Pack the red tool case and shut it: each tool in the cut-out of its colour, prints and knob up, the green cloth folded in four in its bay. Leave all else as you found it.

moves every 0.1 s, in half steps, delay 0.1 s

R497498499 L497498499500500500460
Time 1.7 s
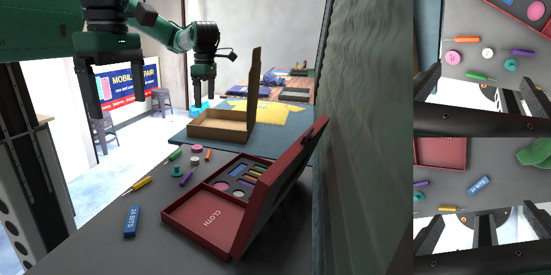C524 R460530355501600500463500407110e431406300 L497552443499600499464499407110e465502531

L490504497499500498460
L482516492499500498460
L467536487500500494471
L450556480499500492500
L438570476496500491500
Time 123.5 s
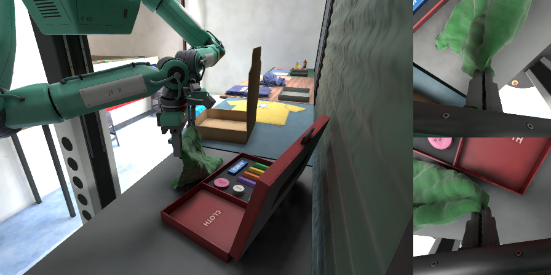C524 R481572390501600500490500400003e393531359 L487571441500600500400500492002e507513532

R520426525500492500500e558470478 L565428520500520500500
R519432523500492500500e559458465 L562434517500518500500
R515440518500494500500e553458465 L555442516502516499500
R512448515501494502500e545462472 L545450513502514499500
R509460512e535470480 L534460511500510500500
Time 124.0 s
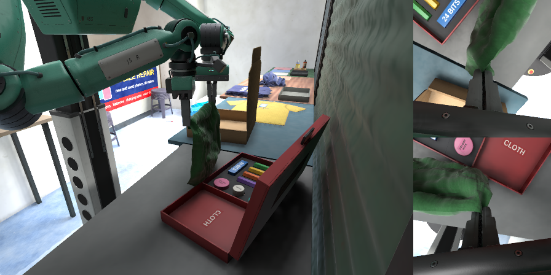C524 R487553396501600499497499400003e407523353 L505553446500600500400500510002e516500538

R507470508502498499500e527476486 L527468509500508500500
R502480506e519482487 L517478506500506500500
R501488504500498500500e515484488 L510486505500504500500
R499494503e511490494 L503492503
hold
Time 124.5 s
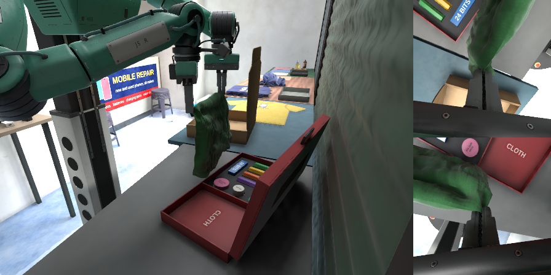C524 R489546398500600500499500400003e414517348 L512545447500600500401500517002e519495540

hold
hold
hold
L497498499
hold
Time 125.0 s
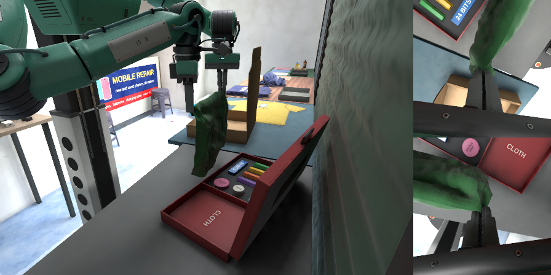C524 R489545398500600500499500400003e414517348 L512545448500600500401500517002e519495540

L497498499
hold
hold
hold
hold
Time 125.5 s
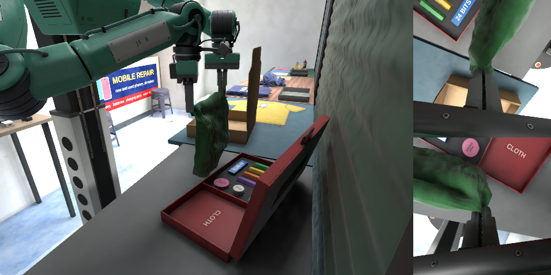C524 R489545398500600500499500400003e414517348 L512545447500600500401500517002e519495540

hold
hold
hold
hold
hold
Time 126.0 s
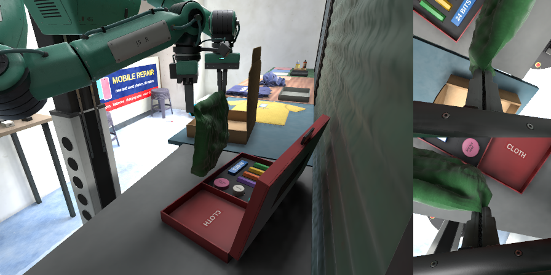C524 R489546398500600500499500400003e414517348 L512545447500600500401500517002e519495540

hold
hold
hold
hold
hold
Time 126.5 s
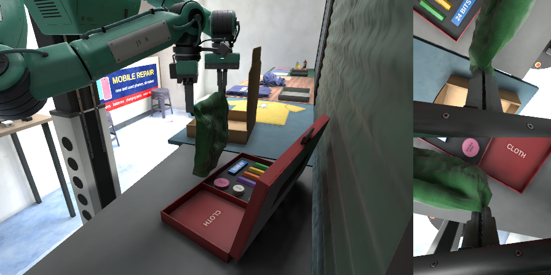C524 R489545398500600500499500400003e414517348 L512545447500600500401500517002e519495540

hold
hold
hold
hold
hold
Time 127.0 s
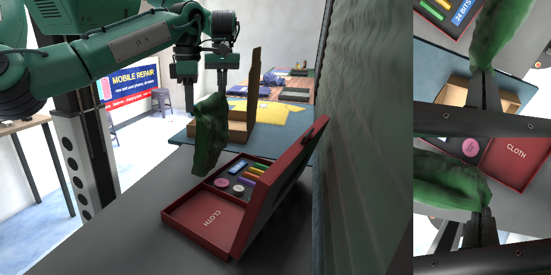C524 R489545398500600500499500400003e414517348 L512545447500600500401500517002e519495540

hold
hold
R485504501e493490486 L484504502
R468512501e484478470 L470512505
R455518500e478470459 L457520505
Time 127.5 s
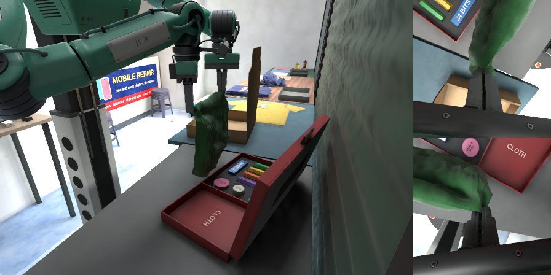C524 R488546398500600500499500400003e413516347 L511545447500600500401500517002e519495540

R449524502e472480466 L452526507
R454536509e468500484 L457536512
R461548515 L464548518
R466552517 L467552525
R465550522 L466550528
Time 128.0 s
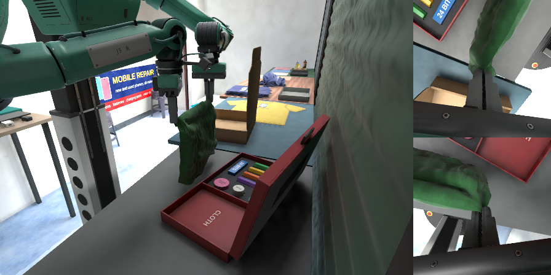C524 R477555399500600500499500400003e405513341 L500554450500600500401500517002e515500542

R458544531 L461546534
R452538537 L453540541
R450536542 L450538544
R450536542 L450538544
R447540541 L450540544e480510531
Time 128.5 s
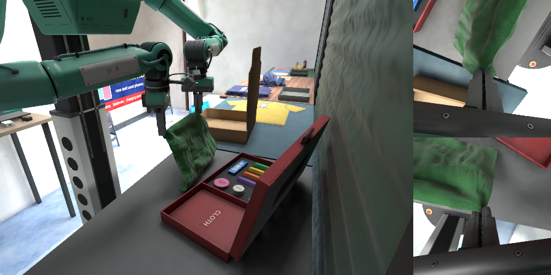C524 R466567408501600500499500400003e398519344 L489567459500600500401500517002e509506550

R447542541 L448542543e479510529
R446546539 L445546542
R444548538 L444548540
R444552534 L446552537
R445554531 L447554535
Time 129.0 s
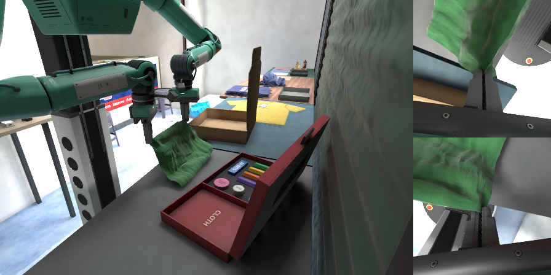C524 R452579419500600500500500400003e390526350 L475579471500600500401500517002e502510559

R446556527e455518521 L447556530
R448558521 L448558526
R453558518 L454556519
R461552515 L464552518
R472540511 L475540514
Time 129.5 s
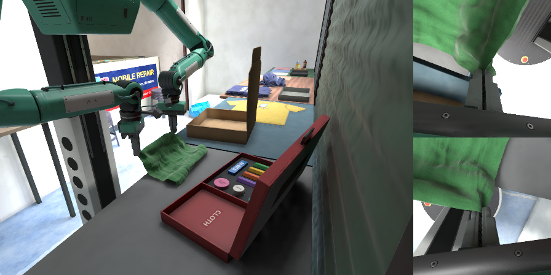C524 R438595427500600500500500400003e379530355 L462594478499600500401499517002e493516563

R485526506 L486526507
R505506496 L504506499
R525488486500500500500 L526488488
R547474476 L549474477
R563468470 L564466472e538478482
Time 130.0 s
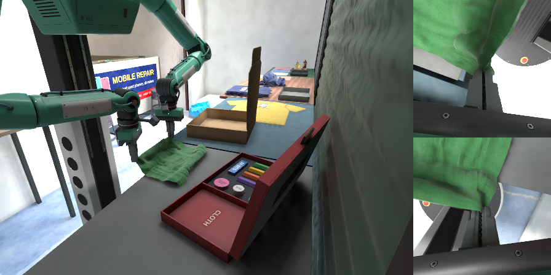C524 R437600428501600500500500400003e378531357 L460599479499600500401500517002e491517563

R571470467 L574468468
R573476466e549488488 L575476468
R573488466e550488490 L572486469
R567496468 L566494471
R550500475 L552500479
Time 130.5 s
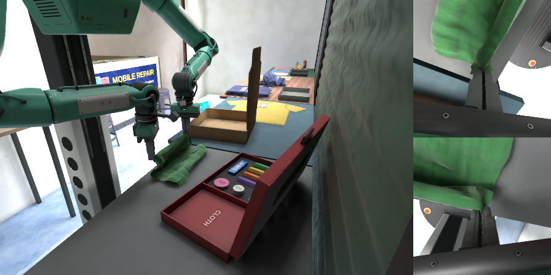C524 R455594419500600500500500400003e389528354 L479593471499600500401499517002e500513557

R532502484 L536502487
R514502493 L517500494
R503498497
hold
hold
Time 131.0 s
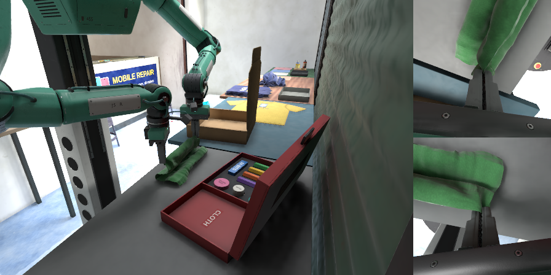C524 R463595416500600500500500400003e394528354 L487594467499600500401499517002e502512555

hold
R489486498 L490484502
R477470500 L477468502
R463450503 L465448504
R453434505 L455436506
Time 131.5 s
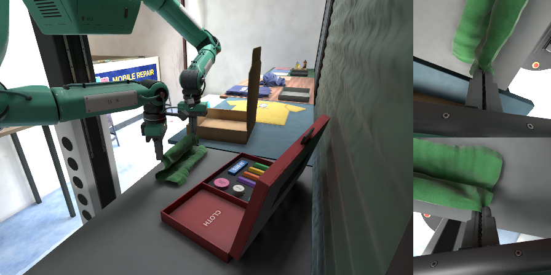C524 R460590416501600500500500400003e392527353 L484590467499600500401500517002e502511555

R453428505 L453430507
R459430505 L458430507
R467432504 L468432506e514486497
R478434504 L481434505
R494440500 L496440501502502499500
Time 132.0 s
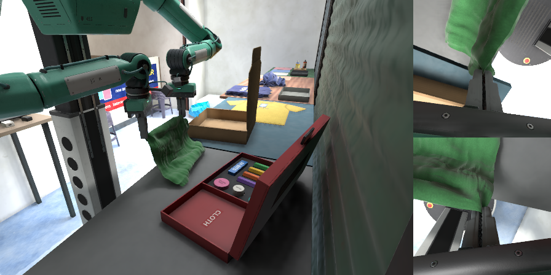C524 R450571417501600500499500400003e388525348 L473571469500600499401500517002e503509557

R509448495500502500500e525490493 L514448493
R531468486500504500500 L536466482500504500500
R550488479500504500500 L557486475500506500500
R557504475498504501500 L566504471
R559516474500504500500 L566516471500504500500
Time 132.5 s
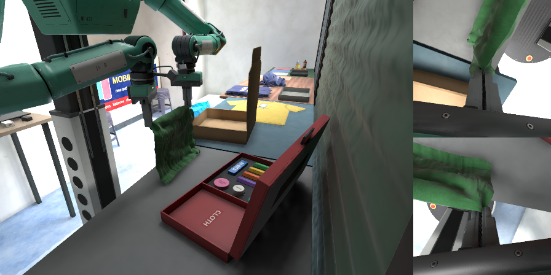C524 R457562414501600500497500400003e393522347 L482562465500600500402500520002e508504554

R559530474500504500500 L565528474
R557538475 L563538474500502500500
R555544475499502498500 L559544474500502500500
R555550475 L557548475499502498500
R555554475 L555552477
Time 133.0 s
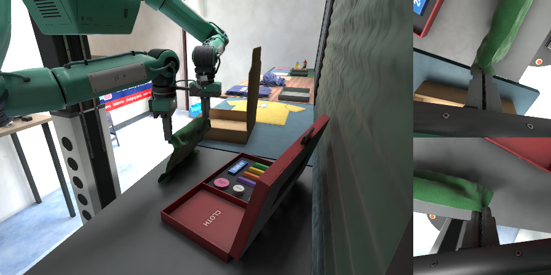C524 R473572407500600500494500400003e399522348 L499571457499600500402499522002e511504549

R553556476 L555556477
R551556477 L552558480
R547556478 L546556481
R540556481 L541556485
R534554483 L536554487
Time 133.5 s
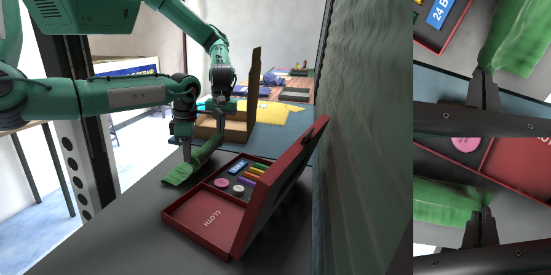C524 R486587401500600500494500400003e406523352 L513586450500600500403500522002e510507541

R527544488 L528544489e500506472
R516530492 L517530494
R494512500 L495512504
R470500511e486500492 L470500516
R445494523e472502489 L448494526500502500500
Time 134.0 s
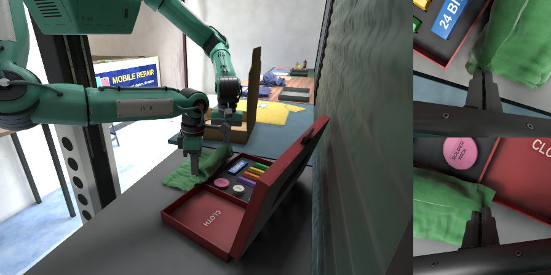C524 R490595399501600500494500400003e408525355 L516594449500600500403500522002e509509537

R430494530500502500500e460506491 L435494531
R424502531e455510493 L431500532
R424508531500502500500 L431508532502502499500
R428514529500504500500 L434514529502504499500
R434516529 L438518528500504500500
